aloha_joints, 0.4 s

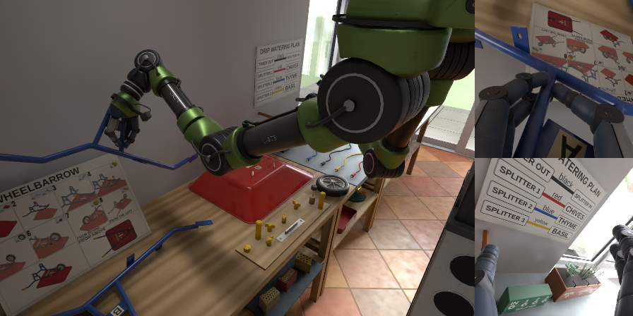R joints 46 11 110 49 -72 15, 598 -587 341, 87 -48 1, -39 -69 61, 126, tips 0 -75 146, 12 74 147, -12 74 147. L joints -4 51 71 -58 -111 -98, 734 290 338, 18 23 -96, -20 96 19, 0, tips 0 5 142, 12 -14 147, -12 -7 145. Torso joints 638. Base. Camera -51 672 730, 57 -66 -48, -75 -66 1
[-0.078, 0.886, 1.241, -1.013, -1.941, -1.711, 0.00, 0.000, 0.005, 0.142, 0.012, -0.014, 0.147, -0.012, -0.007, 0.145, 0.809, 0.194, 1.916, 0.853, -1.259, 0.255, 1.00, 0.000, -0.075, 0.146, 0.012, 0.074, 0.147, -0.012, 0.074, 0.147, 0.638, 0.000, 0.000, 0.000]

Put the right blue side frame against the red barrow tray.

[-0.268, 0.931, 1.237, -0.987, -1.984, -1.517, 0.00, 0.000, -0.014, 0.132, 0.012, 0.017, 0.128, -0.012, 0.011, 0.134, 0.810, 0.194, 1.916, 0.854, -1.260, 0.254, 1.00, 0.000, -0.075, 0.146, 0.012, 0.074, 0.147, -0.012, 0.074, 0.147, 0.638, 0.000, 0.000, 0.000]
